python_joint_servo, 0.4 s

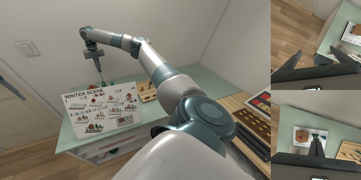R joints 94 35 -86 62 90 -97 48, 757 -332 230, 0 0 -100, -34 -94 0, 2. L joints 104 27 -90 80 101 -99 58, 684 160 308, -1 0 -100, 9 -100 -1, 128. Torso joints 704. Base. Head -47 44. Camera 113 -61 632, 49 -53 -70, -73 -68 0
right.servo_j([1.646, 0.605, -1.500, 1.086, 1.566, -1.699, 0.833])
right.gripper.move(0.002)
left.servo_j([1.815, 0.476, -1.572, 1.392, 1.763, -1.722, 1.018])
left.gripper.move(0.128)
torso.move(0.704)
base.move(0.000, 0.000, 0.000)
head.move(-0.822, 0.769)

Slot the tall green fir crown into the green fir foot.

right.servo_j([1.620, 0.612, -1.500, 1.108, 1.556, -1.676, 0.847])
right.gripper.move(0.000)
head.move(-0.819, 0.769)
